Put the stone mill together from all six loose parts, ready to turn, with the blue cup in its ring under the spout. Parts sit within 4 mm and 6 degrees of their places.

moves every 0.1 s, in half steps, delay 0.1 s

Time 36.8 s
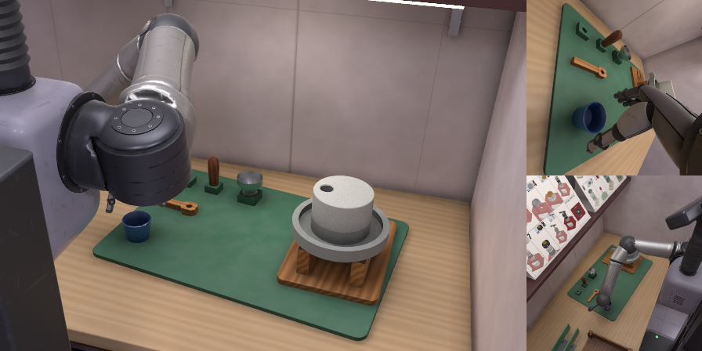C532 R442672500507598480594500535081t513490603i518588605m503589605r490590602e467581473

R500500500
hold
hold
hold
R498514498t500504501i500495501m500495500r500495500
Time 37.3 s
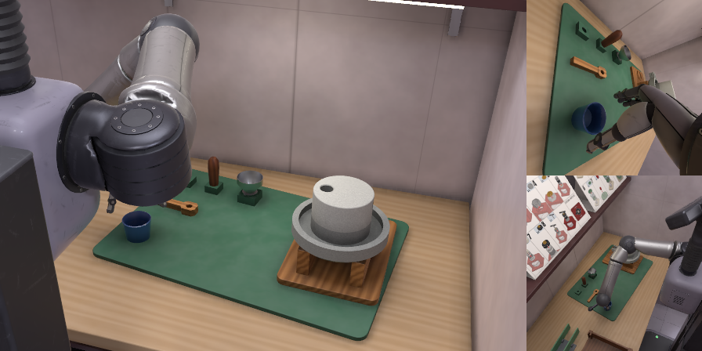C532 R442673500507598480594500535081t513490603i518588605m503589605r490590602e467581473

R498530500i500495501
R498540500502498500500t500505501m500495500r500496500e499542504
R498542500t500509502m500499500r500498500e508548503
R500540498t500502500i500504499m500499500
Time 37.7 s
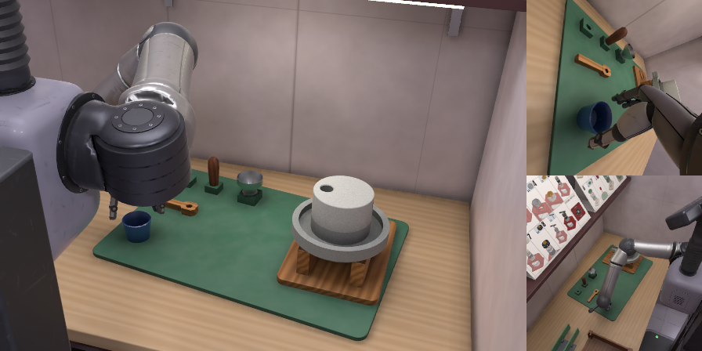C532 R442677500507598480593500536075t513495605i517580607m503584605r490585602e467584473

R500534498t500505501i500504499m500498500
R500524498t500512501i500499500m500495500
Rt499497499i500502499m500499500
Rt500499500m500499500
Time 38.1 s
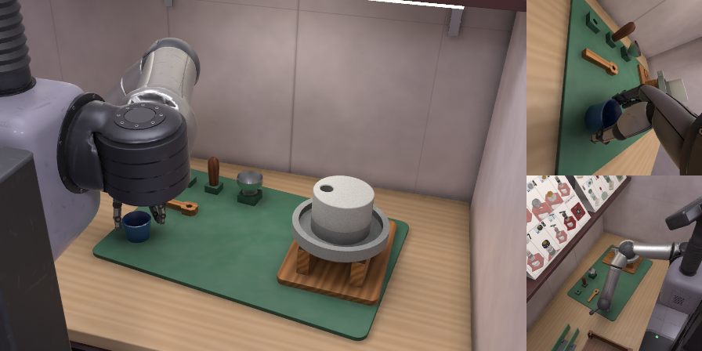C532 R442683500507598481593500536064t513504606i517579607m503581605r490584602e467590474

Rt500492499m500502500
Rm500502500
hold
Rt500503499i500502498m500495500r500496500
Ri500502498m500495500
Ri500503498m500495500r500496500
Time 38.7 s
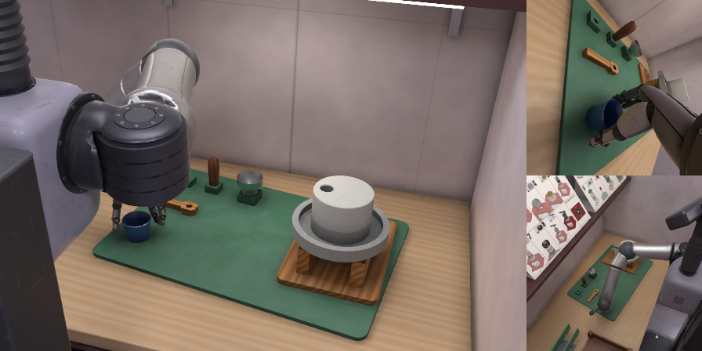C532 R442683500507598481593500536071t513497605i517580607m503582605r490583602e467591474

Rt500504500i500503498m500495500r500496500
Rt500506500i501504498m500495500r500496500
Rt500506500i501508498m500495500r500495500
Rt500505500m500495500r500495500
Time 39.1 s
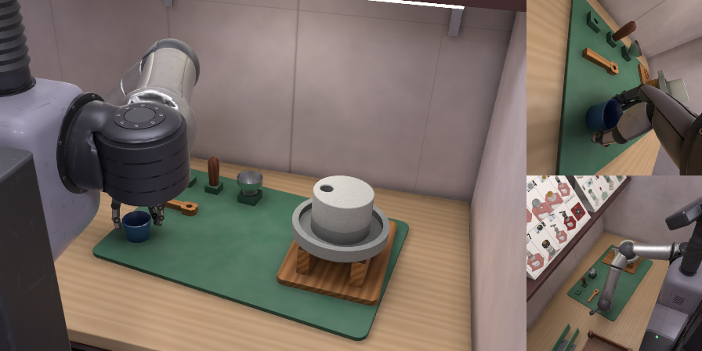C532 R442683500507598481593500536062t513503604i517579607m504575605r490578602e467591474

Rt500505500m500495500r500495500
Rt499500500m500495500r500495500
Rt500501500m500499500r500501500
Rt500506500i500497501m500499500
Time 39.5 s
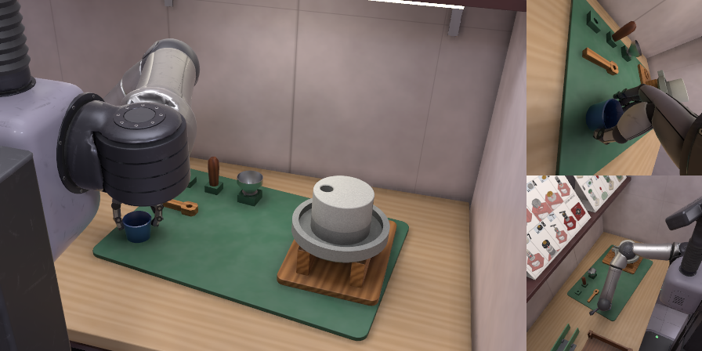C532 R442683500507598481593500536060t513506604i518587605m504570605r490571602e467591474

Rt501513500i499494502m500498500
Rt501516499i499492502m500496499
Rt500513499m500494499
R502490500i500496501m500491499r500499500
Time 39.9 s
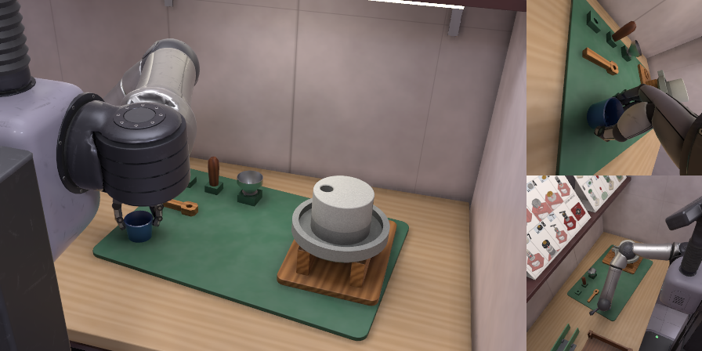C532 R442683500507598481593500536052t514512605i517580607m503573606r490574602e467591474

R506472501i500497500m500489498r500498500
R530462505500504500500
R567466510500506500500t499511498m501489498
R601474515500508500500
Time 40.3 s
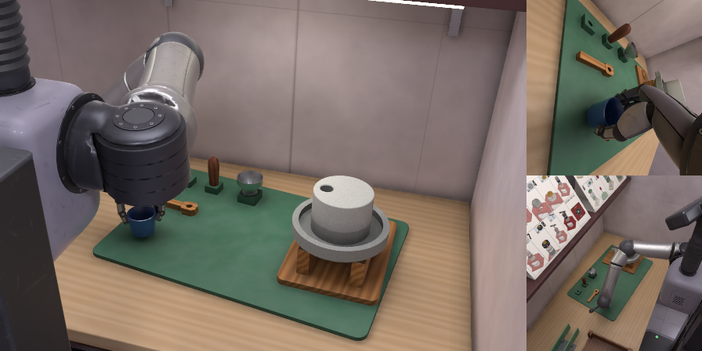C532 R445679500507598481594500535050t514512605i517576607m503572605r490572602e469588474

R621480519500508500500
R628482520498508500500
R630482520498510498500
R630482520500510498500
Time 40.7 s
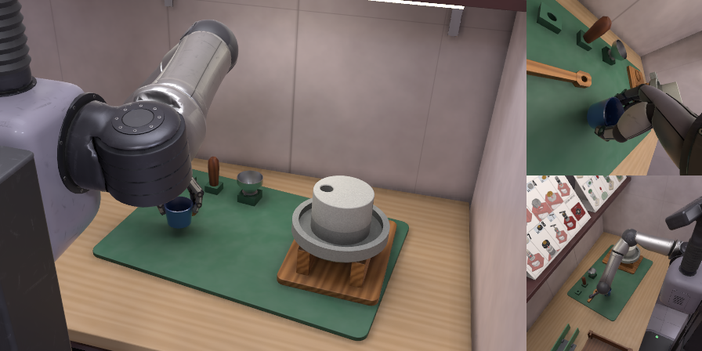C532 R465676504506598480595500531050t514512604i517576607m503572605r490572602e482582472

R630482520500510498500
R630482520500510500500t498511499i500499500r500499500
R630482520500508500500
R630482520500508500500
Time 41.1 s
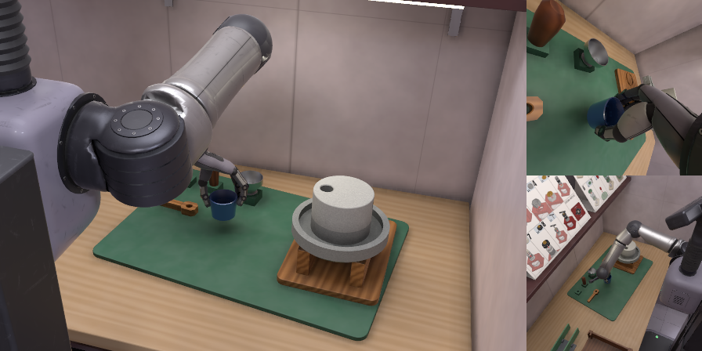C532 R484674506505598480597500526050t514512604i517576607m503572605r490572602e495579468

R630484520500508498500
R630488522500510498500
R630492526502510498500
R627500528502510500500
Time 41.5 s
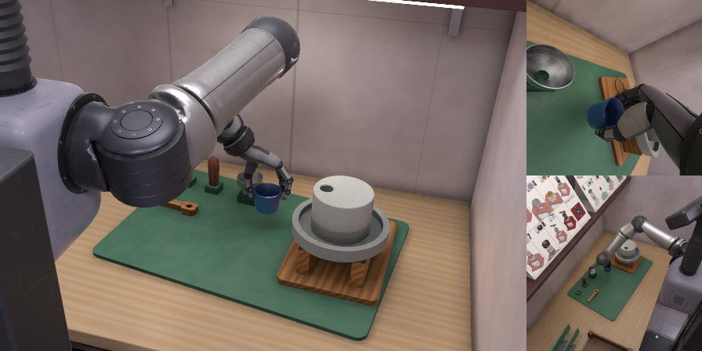C532 R509671511504598479598500520050t513512605i517575607m503572605r490571602e505578462

R627508530500510500500
R626516534500510498500
R624522535500508498500
R615524530502508498500
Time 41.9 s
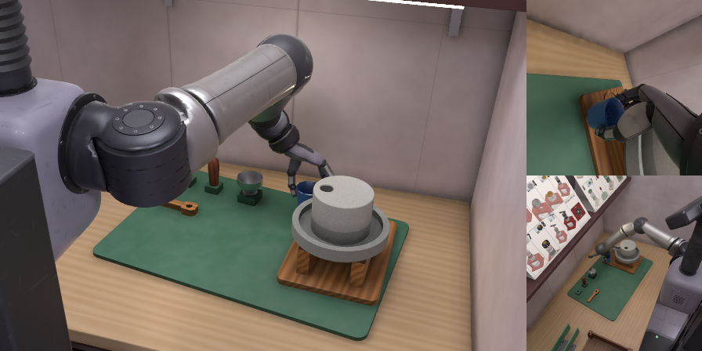C532 R531673516503598479599500514050t513512605i517575607m503572605r490571602e510583460

R599522513
R576516491502504498500
R551508471
R531502458
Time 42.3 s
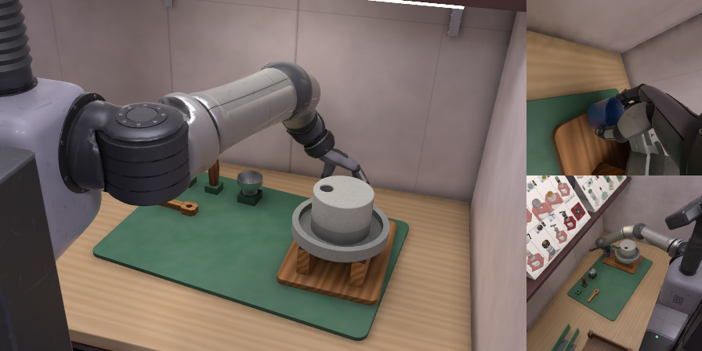C532 R546677518502598479599500511050t513512605i517575607m503572605r490571602e510594460

R519500456
R511500465
R505498479
hold
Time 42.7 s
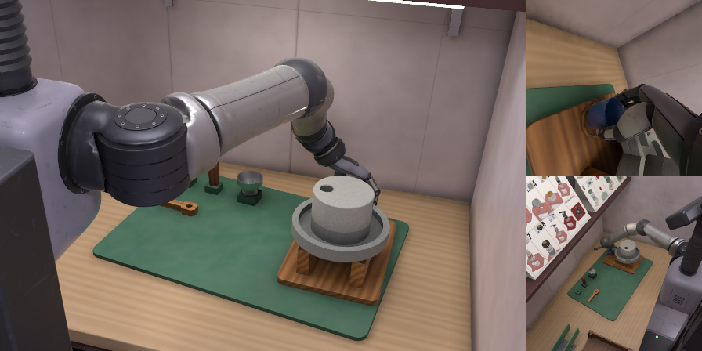C532 R551678511502598480599500510050t513512605i517575607m503572605r490571602e515591456

hold
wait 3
R496498499
R494496499
hold
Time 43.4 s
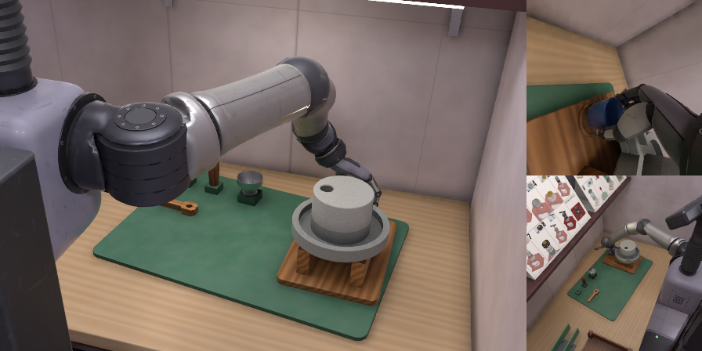C532 R552678510503598480599500510050t513512605i517575607m503572605r490571602e516590455

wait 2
R498498498
R496502497
R492506497
R490508497
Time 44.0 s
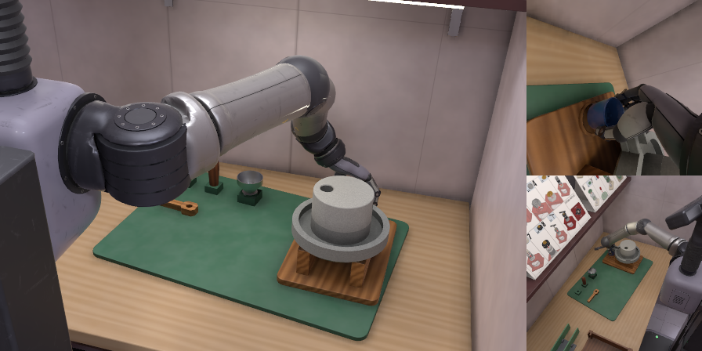C532 R551677510503598480599500510050t513512605i517575607m503572605r490571602e516590455

R492510497500500498500
R496510497
hold
hold
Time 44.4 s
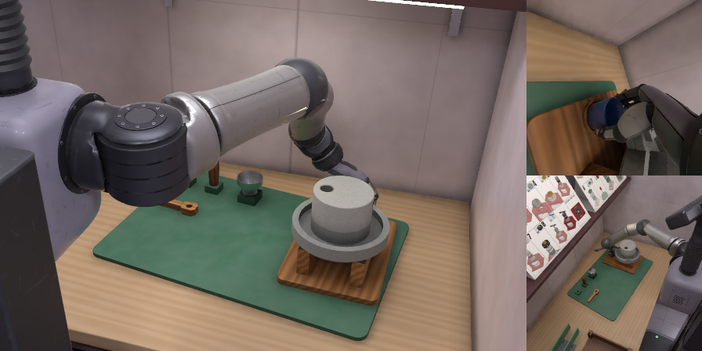C532 R550680510503598480599499510050t513512605i517575607m503572605r490571602e515591456

hold
hold
hold
R498500500
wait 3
Rt500505500m500495500
Rt500499500m500501500
Rt500498500i500502500m500502500r500502500
Rt500497500i500503500m500503500r500504500
